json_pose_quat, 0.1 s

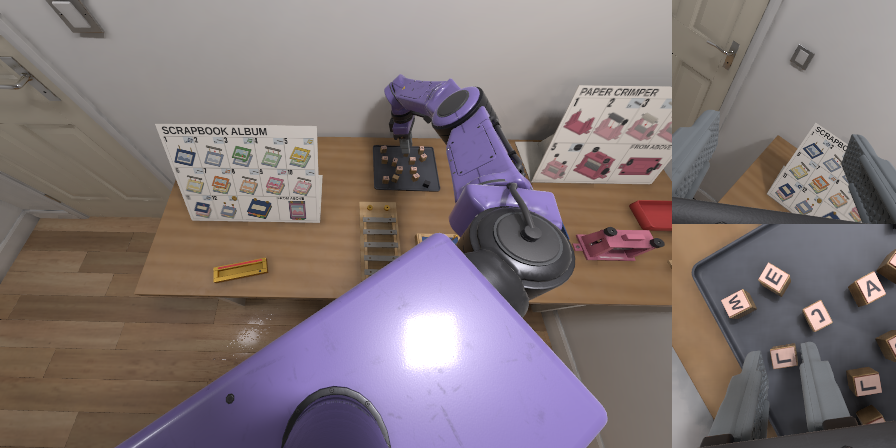R 499 -597 845, -28 -21 -94, -60 80 0, 27. L 331 435 1261, 96 -27 -7, -23 -92 32, 94. Base. Head -33 64. Camera 102 -34 1528, 36 -24 -90, -54 -84 0
{"right": {"position": [0.499, -0.597, 0.845], "rotation": [0.168, 0.309, -0.935, 0.056], "gripper": 0.027}, "left": {"position": [0.331, 0.435, 1.261], "rotation": [0.200, 0.731, 0.019, 0.652], "gripper": 0.094}, "base": [0.000, 0.000, 0.000], "head": [-0.576, 1.122]}

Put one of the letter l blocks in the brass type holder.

{"right": {"position": [0.497, -0.600, 0.835], "rotation": [0.167, 0.309, -0.935, 0.057]}, "left": {"position": [0.331, 0.436, 1.260]}, "head": [-0.573, 1.121]}
